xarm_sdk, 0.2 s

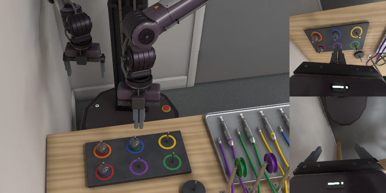R 284 -118 41, 0 0 -100, 0 100 0, 110. L 574 88 133, 26 0 -97, -1 100 0, 3. Camera 1213 136 947, -67 -3 -74, -5 100 0
right.set_servo_cartesian([283.7, -117.8, 40.7, -179.9, -0.2, -180.0])
right.set_gripper_position(850)
left.set_servo_cartesian([573.7, 87.5, 133.0, 179.9, 15.1, -179.7])
left.set_gripper_position(23)

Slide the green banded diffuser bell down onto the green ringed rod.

right.set_servo_cartesian([283.7, -117.9, 40.7, -179.9, -0.1, -180.0])
left.set_servo_cartesian([574.0, 86.4, 132.2, 179.9, 15.1, -179.7])
left.set_gripper_position(232)
